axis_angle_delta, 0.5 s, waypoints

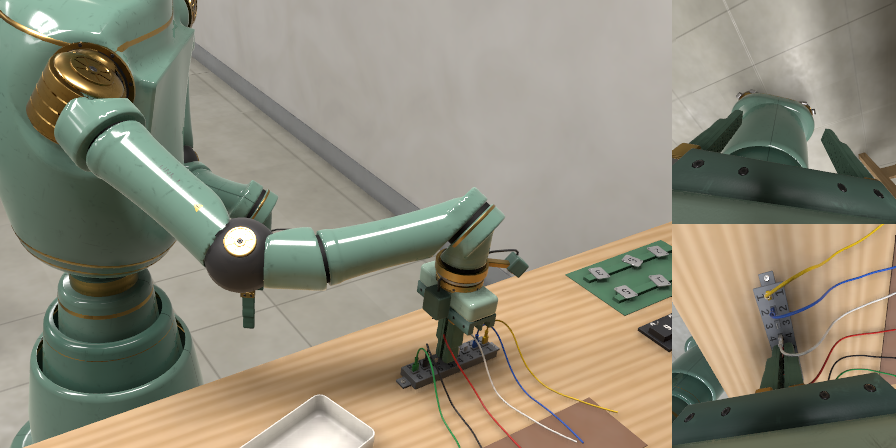R 606 -329 851, -1 0 -100, 57 -82 0, 4. L 285 -8 670, 0 0 -100, 0 -100 0, 110. Camera 461 -1193 1555, -2 86 -51, 100 6 5

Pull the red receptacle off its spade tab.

right position: -0.1 0.0 0.7; rotation: 0.98 -0.09 -0.20 0.5; gripper: 0.0
left position: 0.0 0.0 0.0
